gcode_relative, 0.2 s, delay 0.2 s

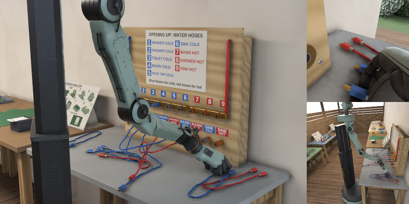R 629 218 0, 38 32 -87, 64 -76 0, 19, tips 22 30 129, 23 83 130, 8 52 89, -14 48 80. Base. Camera -115 -1353 683, 26 95 -20, 96 -26 -1

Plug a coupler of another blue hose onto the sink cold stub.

G91 G1 X0.0 Y0.0 Z0.0 A0.0 B0.0 C0.0 S16.2
M100 (thumb) -0.1 3.1 0.0
M100 (index) 0.0 -2.9 0.1
